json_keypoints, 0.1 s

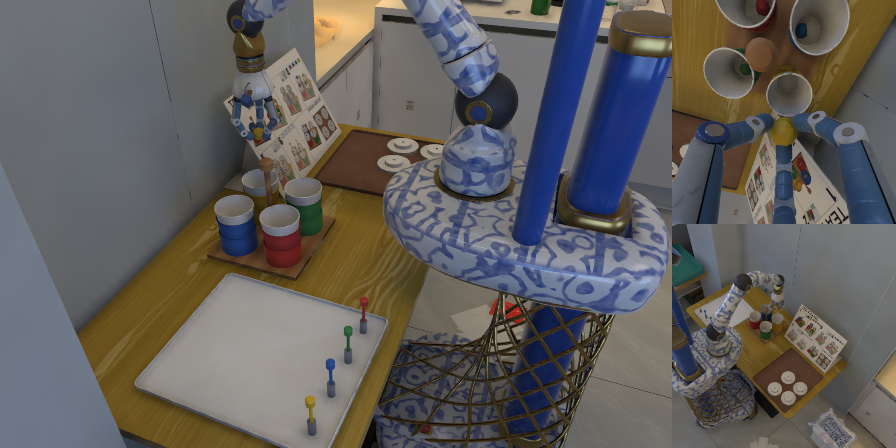R 548 2 985, 0 0 -100, 98 -17 0, 24, tips 0 -20 146, 17 10 146, -18 10 146. Base. Camera -36 970 1558, 30 -74 -60, -93 -37 -1
{"arm": {"points": [548.6, 2.1, 1104.8, 526.6, 6.1, 984.8, 570.0, -1.5, 984.7], "thumb": [0.0, -20.2, 146.0], "index": [16.8, 9.5, 146.5], "middle": [-17.8, 10.4, 146.5]}, "base": [0.0, 0.0, 0.000]}

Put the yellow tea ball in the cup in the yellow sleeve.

{"arm": {"points": [558.5, -1.8, 1059.1, 545.9, 1.8, 938.9, 574.3, -6.2, 939.3], "thumb": [0.0, -17.0, 144.8], "index": [11.0, 6.8, 144.3], "middle": [-12.4, 7.3, 144.2]}}
